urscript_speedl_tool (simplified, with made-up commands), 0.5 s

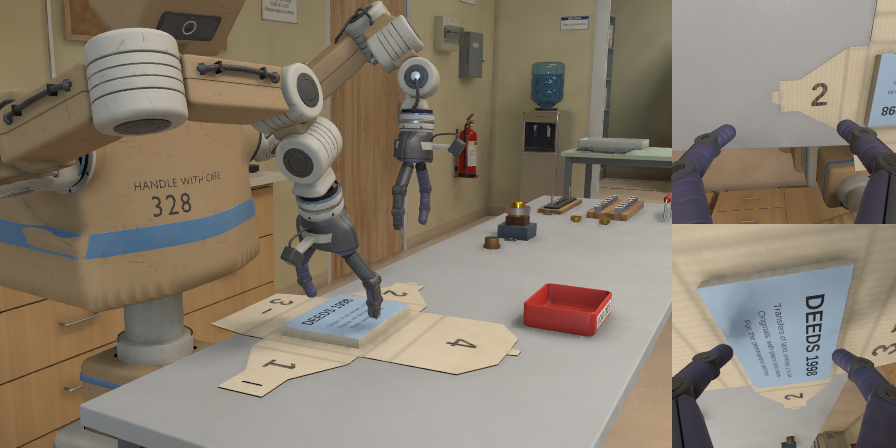R 5 290 979, 16 92 37, -80 -10 59, 92, tips 0 -55 146, 0 53 146. L 129 220 1220, -4 100 -8, -46 -9 -88, 94, tips 0 57 146, 0 -53 147. Base. Camera 338, 0 19 98, 100 0 0

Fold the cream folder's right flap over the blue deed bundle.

right: speedl(in_tool([0.079, -0.022, -0.041, -0.09, -0.09, 0.52]), a=5)
right: rq_move(138)
right: set_thumb([0.000, 0.025, 0.000])
right: set_index([0.000, -0.036, 0.000])
left: speedl(in_tool([0.000, -0.002, 0.037, 0.00, 0.00, 0.00]), a=5)
left: rq_move(132)
left: set_thumb([0.000, -0.025, 0.000])
left: set_index([0.000, 0.035, 0.000])
set_base([0.000, 0.000, 0.000])
